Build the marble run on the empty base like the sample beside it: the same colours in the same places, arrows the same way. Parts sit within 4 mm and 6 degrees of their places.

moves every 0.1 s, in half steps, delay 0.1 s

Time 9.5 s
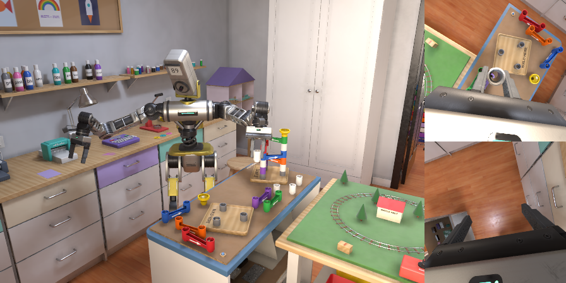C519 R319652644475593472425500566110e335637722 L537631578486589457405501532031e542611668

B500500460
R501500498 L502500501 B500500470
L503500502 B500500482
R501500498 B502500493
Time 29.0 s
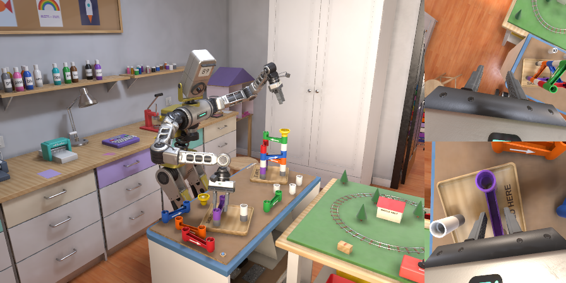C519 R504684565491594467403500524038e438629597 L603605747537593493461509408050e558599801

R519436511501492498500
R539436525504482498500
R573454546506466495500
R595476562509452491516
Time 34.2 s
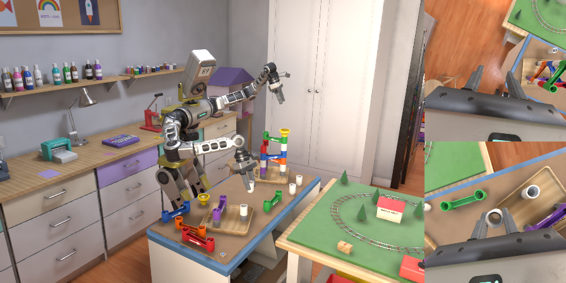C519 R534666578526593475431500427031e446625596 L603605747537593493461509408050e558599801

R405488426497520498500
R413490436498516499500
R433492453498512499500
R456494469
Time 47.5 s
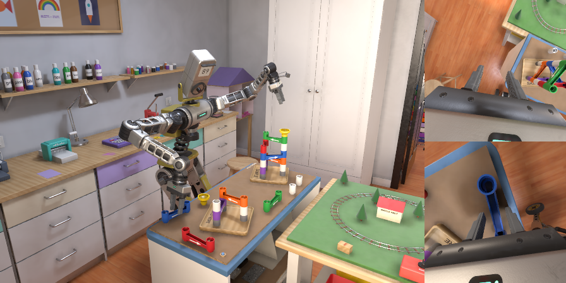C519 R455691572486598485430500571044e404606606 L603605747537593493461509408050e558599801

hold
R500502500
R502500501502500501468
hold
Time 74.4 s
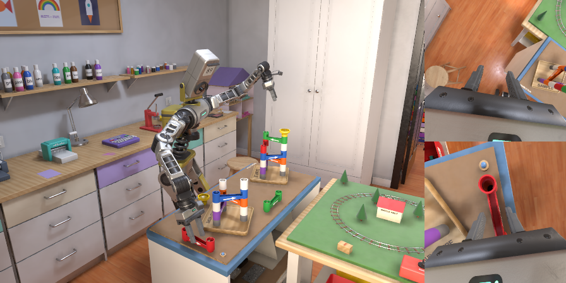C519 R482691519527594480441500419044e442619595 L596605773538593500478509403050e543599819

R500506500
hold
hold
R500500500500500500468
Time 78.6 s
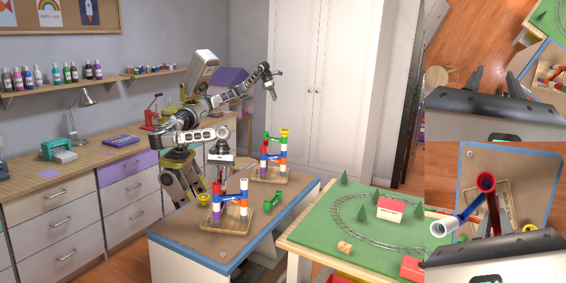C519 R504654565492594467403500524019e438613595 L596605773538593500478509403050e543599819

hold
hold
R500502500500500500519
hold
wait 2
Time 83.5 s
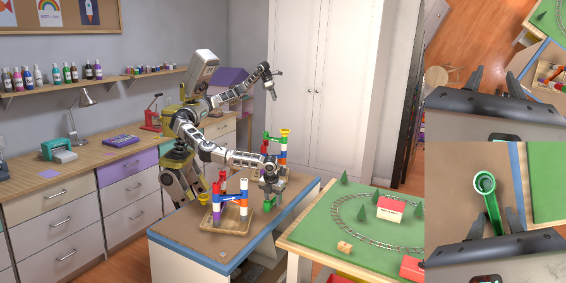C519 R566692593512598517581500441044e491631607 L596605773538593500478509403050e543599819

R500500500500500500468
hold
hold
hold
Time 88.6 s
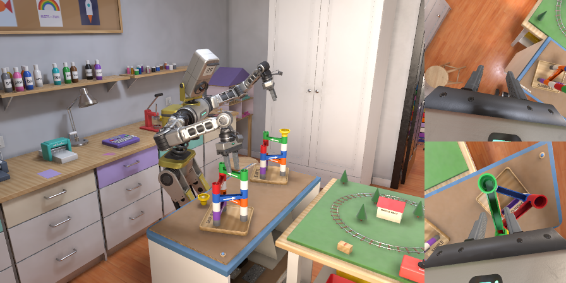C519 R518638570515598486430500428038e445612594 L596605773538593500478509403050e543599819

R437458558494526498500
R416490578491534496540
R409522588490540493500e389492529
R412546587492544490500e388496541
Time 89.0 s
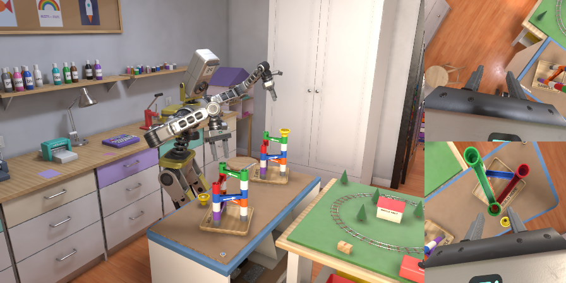C519 R503632583514596477417498444065e434610596 L596605773538593500478509403050e543599819

R425574579498546489500e402498546
R437596568503546492500
R455616549503546500500
R469628530502544504500
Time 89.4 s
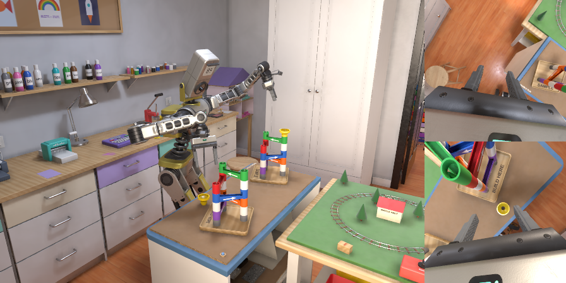C519 R489648598511595470403503474078e413609605 L596605773538593500478509403050e543599818

R482628515499540504500
R491618506498534503500
R496590502496522502500
R498560499497512500500
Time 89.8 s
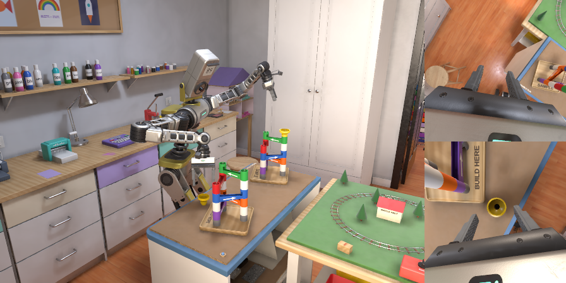C519 R485676601499595467400500502078e417607603 L596605773538593500478509403050e543599819

R500530500500506500500
R500512500
hold
hold
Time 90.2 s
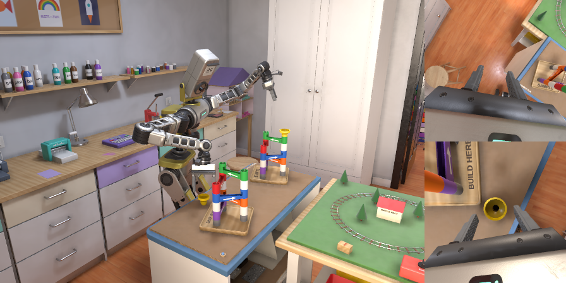C519 R485680601498595468400500505078e419607602 L596605773538593500478509403050e543599819

hold
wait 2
R499516494
R498532489
R499540487
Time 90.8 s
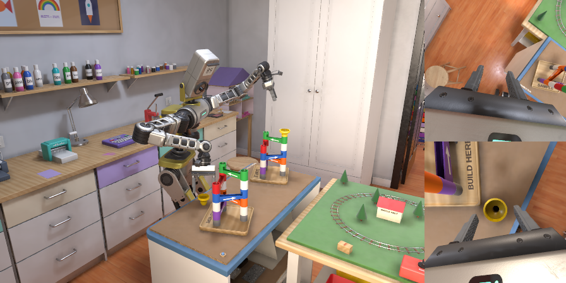C519 R485682600498595467400500505078e419607602 L596605773538593500478509403050e543599819

R499538487498500499500
R500526490
R501514496
hold
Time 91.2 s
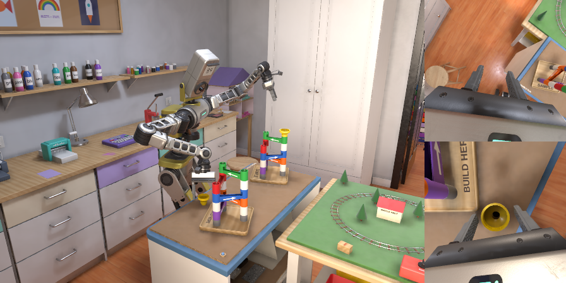C519 R485689598499594467400500505078e421608601 L596605773538593500478509403050e543599819

hold
hold
R500500500500500500470
hold
hold
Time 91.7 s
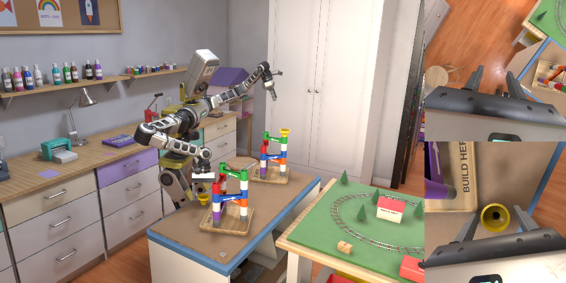C519 R485689598499594467400500505067e422608601 L596605773538593500478509403050e543599819

hold
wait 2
R500478500500500500490
R500452500e480500511
R500422500500496500500e466500517
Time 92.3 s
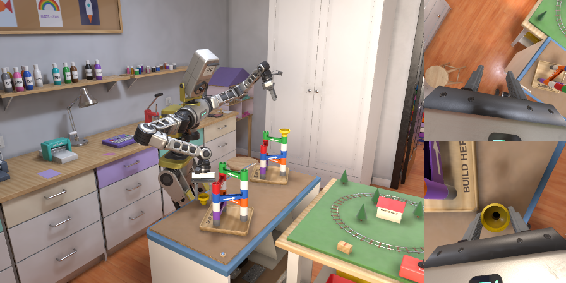C519 R485688598499594467400500505055e421608601 L596605773538593500478509403050e543599819

R500400500501490498500
R503384500497486493500
R505378496491482489500
R510374490480480483500
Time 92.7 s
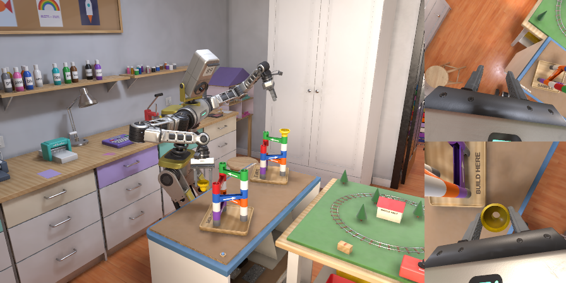C519 R485668598503594467400503499055e413607606 L596605773538593500478509403050e543599818

R517374480472478480500
R528380461467478484500e496514502
R539390444468480490500
R555408426472482498500
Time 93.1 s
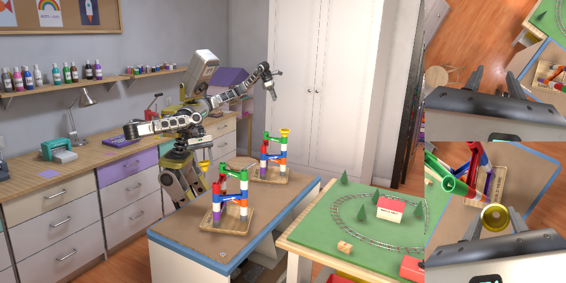C519 R488642594520585452402513482055e407608609 L596605773538593500478509403050e543599818

R563428415480484503500
R568452411498484510500
R570470415516486519500
R565484426532488525500
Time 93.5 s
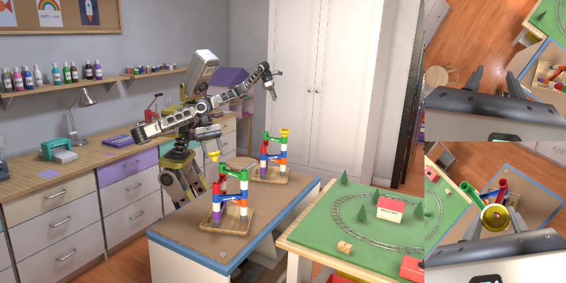C519 R501626577525580445405508469055e420609601 L596605773538593500478509403050e543599818

R559492437538490527500
R548496453529494518500
R536498467515496510500
R519496479
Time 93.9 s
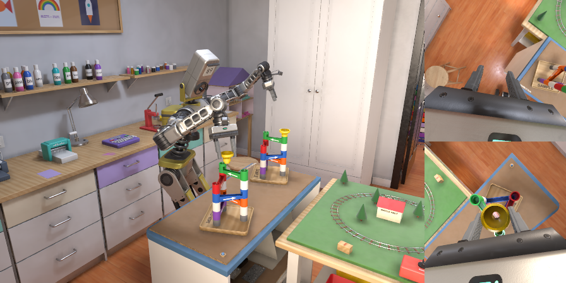C519 R513623563514594468407501462055e447612594 L596605773538593500478509403050e543599818

R510498490
R503500495500500500500
hold
hold
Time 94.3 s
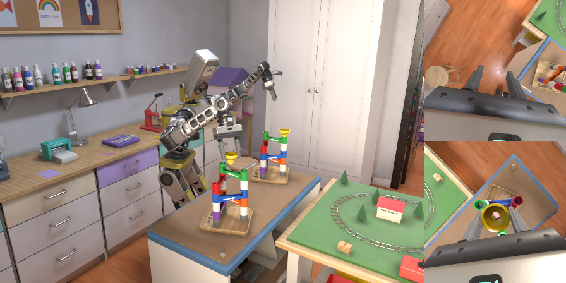C519 R516623560513594470408500461055e452612594 L596605773538593500478509403050e543599818

hold
hold
R522504496e518494503
R546508491
R564516489
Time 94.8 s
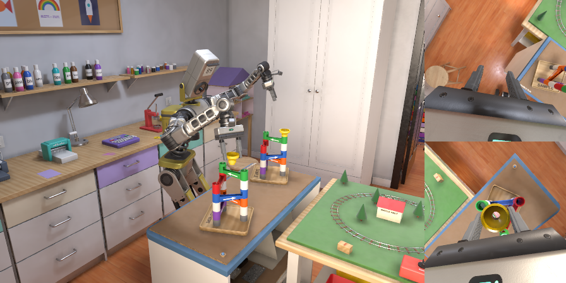C519 R519623560512595470408500462055e453611594 L596605773538593500478509403050e543599818

R565526487
R543532491
R517530497
R500524500
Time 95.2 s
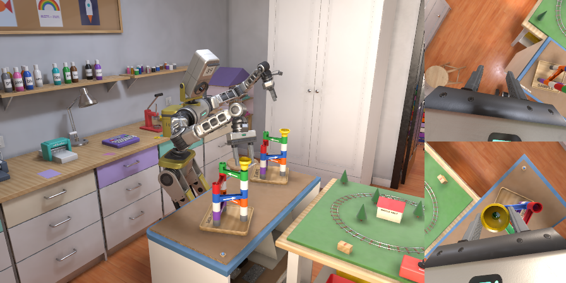C519 R530629558512595470408500462055e463612594 L596605773538593500478509403050e543599818

R497518500
R500510500
hold
hold
R500502500500500500519
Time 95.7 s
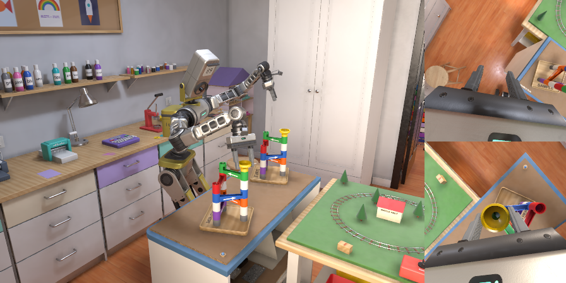C519 R529632558513594469408500462055e462613594 L596605773538593500478509403050e543599818

hold
hold
hold
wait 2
R500482500
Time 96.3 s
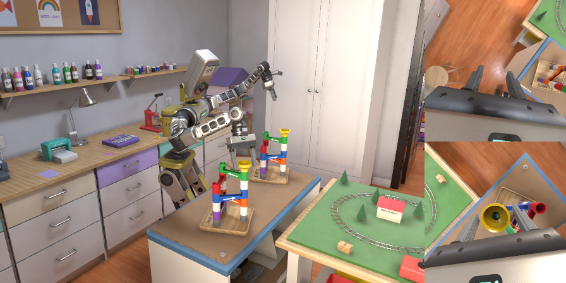C519 R529632558513594469408500461074e461613594 L596605773538593500478509403050e543599818

R498460503
R489444519
R475438536501500498536
R463444552e467480499
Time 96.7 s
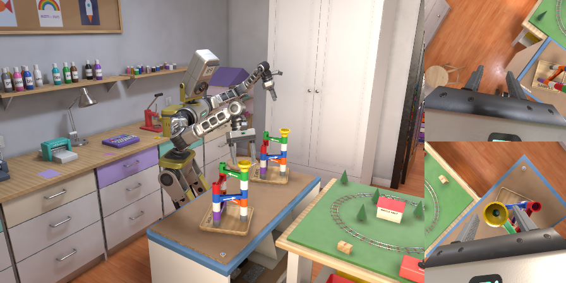C519 R529625559513594469408500461074e463611594 L596605773538593500478509403050e543599818

R456454562501498496500e448468498
R457466560e444466500
R463478552502500501500e453464504
R469486544502502504500e462468505
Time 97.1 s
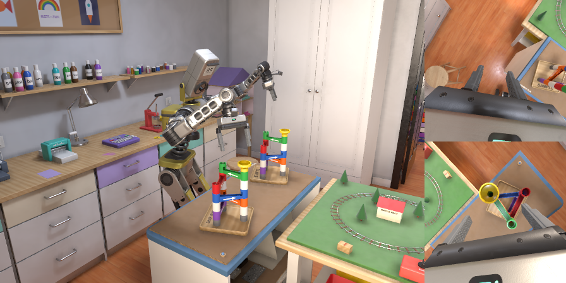C519 R520615571516594469408502461110e454606594 L596605773538593500478509403050e543599819

R472486539500502503500e467472506
R473486538500500503500e471474506
R475490532e477480505
R486494517e483492503
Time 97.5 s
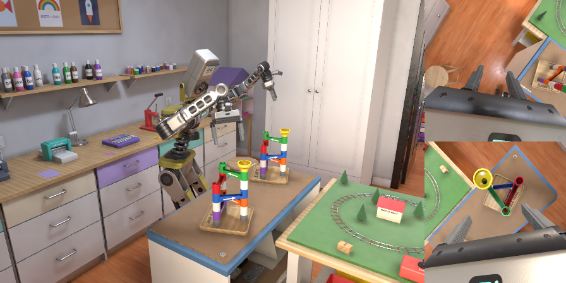C519 R514611580513594469408501461110e447600595 L596605773538593500478509403050e543599818

R497498505
hold
hold
hold
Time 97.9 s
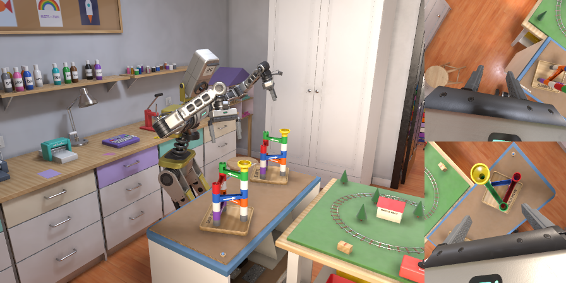C519 R512611582513594470408500461110e445598596 L596605773538593500478509403050e543599819

hold
hold
hold
hold
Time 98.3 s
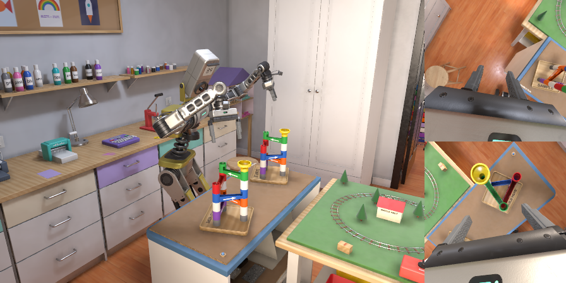C519 R512611582513594470408500461110e445598596 L596605773538593500478509403050e543599819

hold
hold
hold
hold
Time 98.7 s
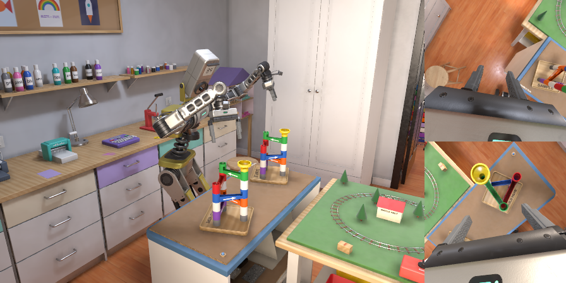C519 R512611582513594470408500461110e445598596 L596605773538593500478509403050e543599819

done
